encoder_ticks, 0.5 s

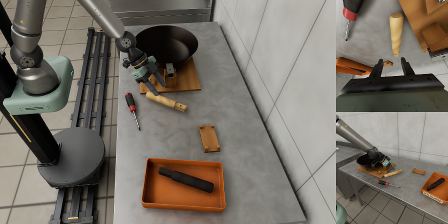R joints -15 22 -31 122 -27 4 48, 563 -160 104, 51 -33 -79, 54 84 1, 50. Torso joints 441. Base. Camera 519 -884 801, 7 65 -76, 99 -10 0
1880,2300,1694,3432,1744,2094,2599,50,441,0,0,2048

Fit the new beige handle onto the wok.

1777,2337,1619,3446,1757,2073,2644,50,441,0,0,2048
